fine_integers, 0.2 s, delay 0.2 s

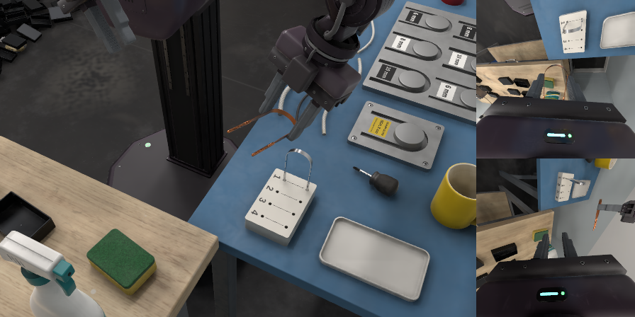R 343 195 1136, 26 65 -71, -20 76 62, 26. L 345 473 1098, 24 -30 -92, 29 93 -22, 46. Camera 805 640 1597, -57 -29 -77, -46 89 0
34261,19466,113588,-1430,26406,9794,2558,34461,47276,109761,3794,28037,-3883,4596

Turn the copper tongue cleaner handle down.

32412,27741,116784,-2145,22062,14384,2558,34444,40129,116001,-2390,27210,-4997,4041
